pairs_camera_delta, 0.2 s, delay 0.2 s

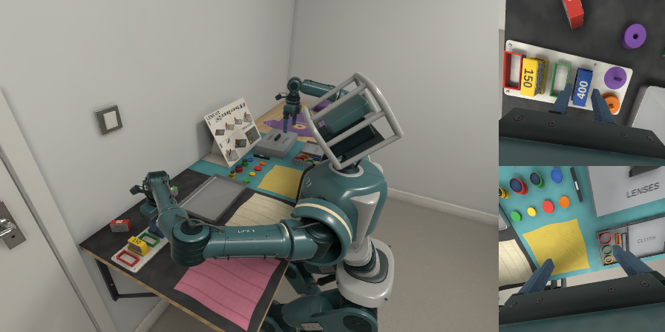R 205 -201 1274, -2 86 51, 47 -44 76, 110. L -335 211 918, -21 79 58, 46 -45 77, 37. Base. Camera 716, 2 -86 -51

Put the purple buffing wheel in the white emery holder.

R: position x=+0 y=+0 z=+0 | L: position x=-11 y=-53 z=+16 rotation rx=+5.2 ry=-5.0 rz=+8.5 grip=+31 | base forward=+0 left=+0 turn_left=+0.0
